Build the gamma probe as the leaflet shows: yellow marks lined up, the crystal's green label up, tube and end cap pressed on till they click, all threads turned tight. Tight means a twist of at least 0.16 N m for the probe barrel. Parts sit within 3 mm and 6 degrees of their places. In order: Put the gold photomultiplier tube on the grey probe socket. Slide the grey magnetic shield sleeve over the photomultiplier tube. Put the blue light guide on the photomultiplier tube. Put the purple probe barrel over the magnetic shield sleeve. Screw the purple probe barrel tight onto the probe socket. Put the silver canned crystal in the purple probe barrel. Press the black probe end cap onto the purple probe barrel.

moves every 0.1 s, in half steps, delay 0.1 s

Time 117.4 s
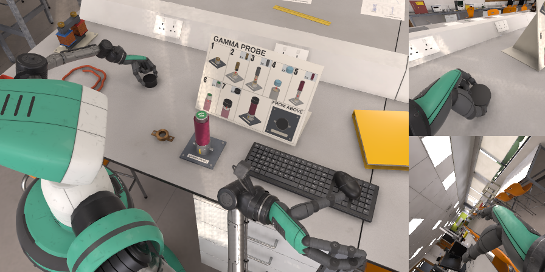C551 R557647314599483502501490401096t515488623i521606624m504606625r487607622l472604602e501726287 L431751530539583460429500430033t515487624i515421625m506457570r490460562l479461555e352683467

L500498500t502470494i503529493m500500497l500500498
hold
Lm500500497r500499497l500499498
hold
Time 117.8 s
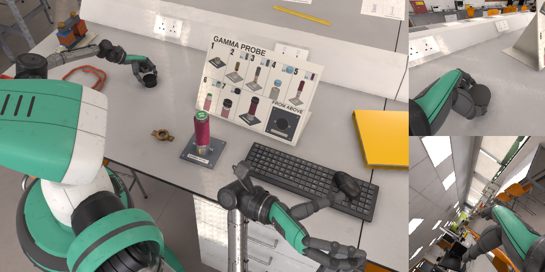C551 R557647314599483502501490401096t515488623i521606624m504606625r487607622l472604602e501726287 L431751530539583460429500430033t515487624i514421625m506457566r490460559l479460553e352683467

hold
L508482489500502500500t502469493m500499498r500499499l500499499
L519466474500504500500
L538448451502508501500
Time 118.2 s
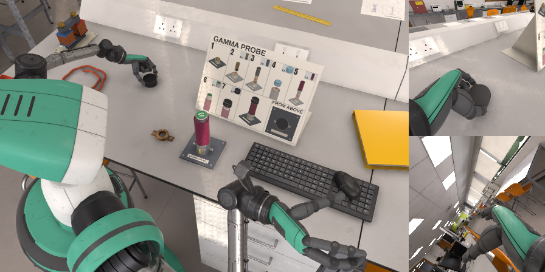C551 R557647314599483502501490401096t515488623i521606624m504606625r487607622l472604602e501726287 L432749529539583460428500431034t515487624i514421625m506456563r490458557l478459551e351683467

L551442431500510500500m500499500r500499499e473502486
L561438420500512500500e478500489
L563442417500512500500e488496493
L563446417500512500500
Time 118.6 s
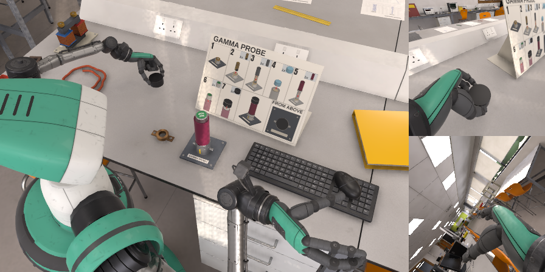C551 R556647314598483502500490401096t515488623i521606624m504606625r487607622l472604602e501725287 L442738515536583458424500435034t515487624i514421625m506455563r490457556l478459551e346684464

L566444417498512499500
L563446417498512499500
L564446416498512499500
L564444416500512500500
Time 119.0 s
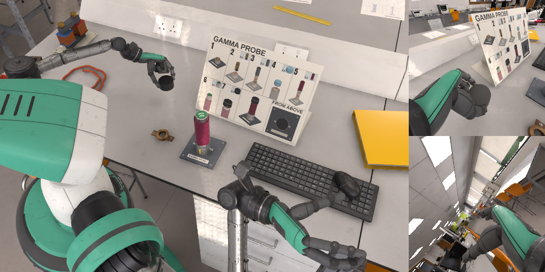C551 R557647314599483502501490401096t515488623i521606624m504606625r487607622l472604602e501726287 L455727499533583455419501442034t515487624i514421625m506455563r490457556l478459551e346683464

L564446416500512500500
L563444417500512500500t501470494
L563446417498512499500
L564444416498514499500
